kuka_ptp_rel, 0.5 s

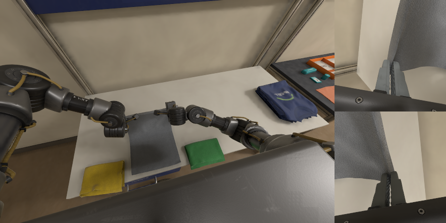R joints 32 27 -56 114 -26 -84 -4, 546 -133 1008, 71 0 -71, 71 0 71, 5. L joints 88 9 -129 112 -64 -60 105, 546 132 1009, 71 0 -70, -70 0 -71, 5. Torso joints 918. Base. Head -14 54. Camera 121 -18 1604, 56 -14 -81, -25 -97 0

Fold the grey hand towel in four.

R: PTP_REL {A1 1.47, A2 -1.81, A3 2.21, A4 -5.05, A5 -0.83, A6 2.99, A7 -1.83}
R: GRIP(5.3)
L: PTP_REL {A1 -0.84, A2 3.73, A3 2.99, A4 -4.71, A5 8.03, A6 2.00, A7 -13.65}
L: GRIP(5.4)
